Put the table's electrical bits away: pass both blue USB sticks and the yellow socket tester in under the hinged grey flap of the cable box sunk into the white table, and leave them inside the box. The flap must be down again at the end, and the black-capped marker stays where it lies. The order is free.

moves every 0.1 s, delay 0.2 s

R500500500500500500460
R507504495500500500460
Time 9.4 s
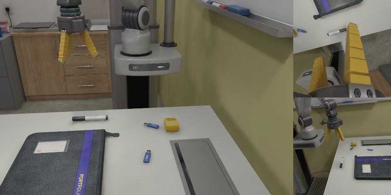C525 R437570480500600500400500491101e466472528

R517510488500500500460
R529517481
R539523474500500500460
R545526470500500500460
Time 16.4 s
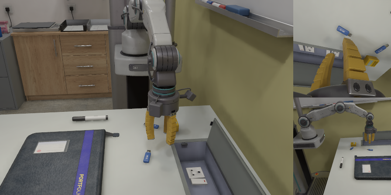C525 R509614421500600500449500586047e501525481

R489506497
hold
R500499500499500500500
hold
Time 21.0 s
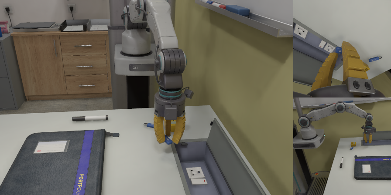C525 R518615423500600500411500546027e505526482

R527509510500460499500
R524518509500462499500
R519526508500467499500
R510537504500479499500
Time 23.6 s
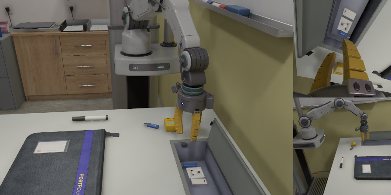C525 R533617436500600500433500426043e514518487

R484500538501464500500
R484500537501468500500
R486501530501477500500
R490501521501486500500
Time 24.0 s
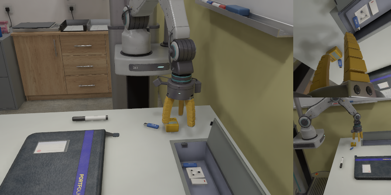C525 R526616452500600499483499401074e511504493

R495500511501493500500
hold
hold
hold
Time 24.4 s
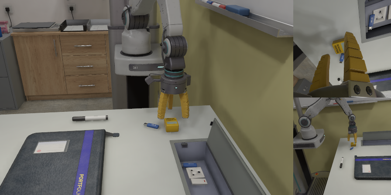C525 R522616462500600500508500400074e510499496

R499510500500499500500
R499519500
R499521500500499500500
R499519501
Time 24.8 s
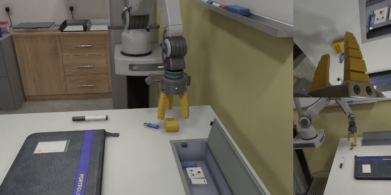C525 R522617462500600500509500400074e510500495

R499515501
R500510500
R500505500
hold
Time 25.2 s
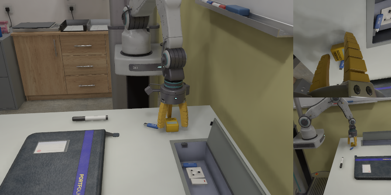C525 R522626462500600500510500401074e512506492

hold
R499500500500500500469
hold
hold
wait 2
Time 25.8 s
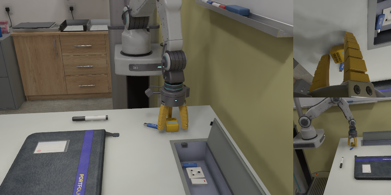C525 R522627462500600500510500401074e512508491

hold
hold
hold
hold
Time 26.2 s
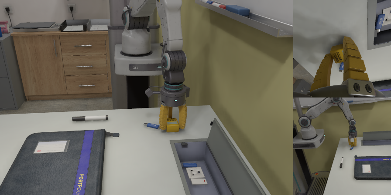C525 R522627462500600500510500401054e512507491

hold
R499494500
R499488500
R499482500
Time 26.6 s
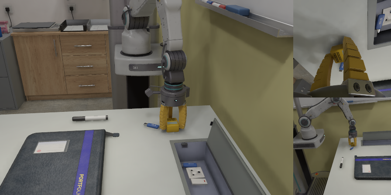C525 R522627462500600500510500401053e512507491

R499480500
R499486500
hold
hold
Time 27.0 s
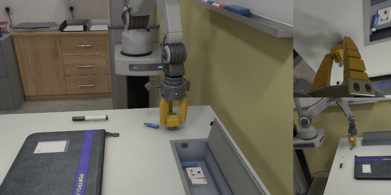C525 R522620462500600500510500401053e511502494

hold
R502494491500507500500
R506489480499517500500
R509490470499527499500
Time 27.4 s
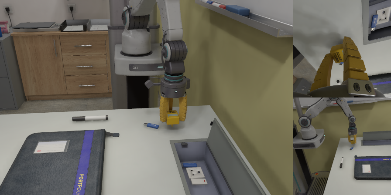C525 R522619462500600500509500400053e511501495

R510494464499536499500
R510497462499540499500
R510499464498540499500
R510500466498540498500
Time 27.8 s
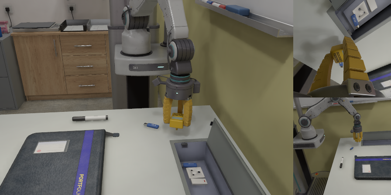C525 R526615448500600499464499407053e511505492

R509501466498541498500
R510504464499541498500
R510507464499539498500
R509514469498533498500
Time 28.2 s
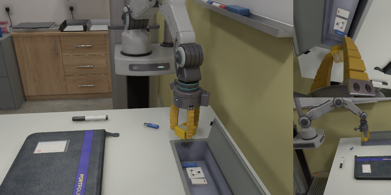C525 R531616432501600497416499446053e512516487

R506522476498526498500
R503532487499514499500
R501539495499505499500
R500536499
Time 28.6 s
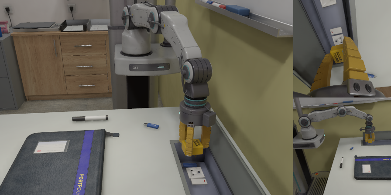C525 R535624421501600496401501488053e514537482

R500529500
R499520500
R499513500500499500510
R499507500500500500509
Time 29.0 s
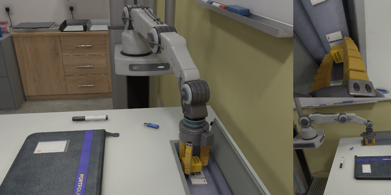C525 R535639420501600496400501491053e514554482

R499507501500500500500
hold
hold
hold
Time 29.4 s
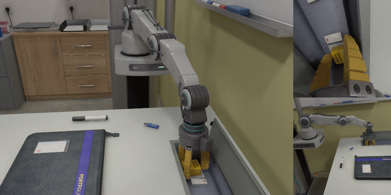C525 R535642420501600495400501490062e514560483

hold
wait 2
R500487500
R499474501
R499462501
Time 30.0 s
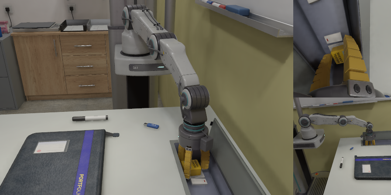C525 R535642420501600496401501490062e514559483

R498457502500500500484
R494458508
R489466517501500500500
R483477526
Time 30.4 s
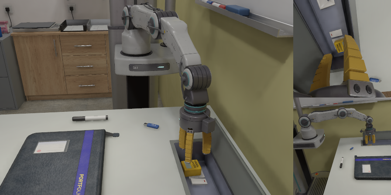C525 R534625421502600495401501490062e514541482

R479485533502500501500
R475490539
R472495544502501501500
R470499548503501501500
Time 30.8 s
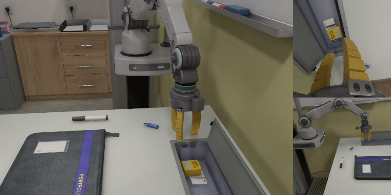C525 R527615432501600496401501490047e511518486

R470501549
R471502546503500501500
R474503541
R479506532
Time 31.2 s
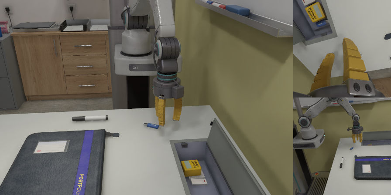C525 R514615453500600498400500491047e505502493

R486508522
R492507512
R496503505
hold
